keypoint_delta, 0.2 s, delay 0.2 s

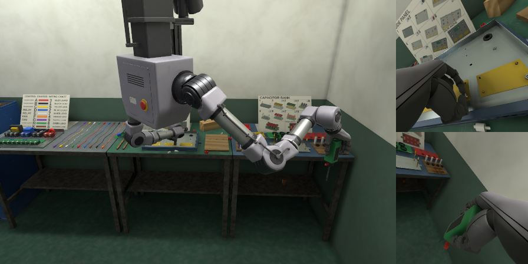R 592 536 991, 0 100 0, 86 0 51, 35, tips 16 21 124, 23 71 126, 5 71 125, -13 68 121, -32 65 109. L -173 785 1586, -2 100 1, 23 1 -97, 0, tips 15 -36 108, 21 -54 110, 5 -44 67, -12 -42 59, -27 -39 54. Base. Camera 1599, 0 40 92, 100 1 0

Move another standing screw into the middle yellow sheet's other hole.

R500499500513500508488500492t504544481i498475491m500485495r501492497l500500500 L500503500501499496499499505t501496498i500503499m500500500r500500500l500500500 B500500500
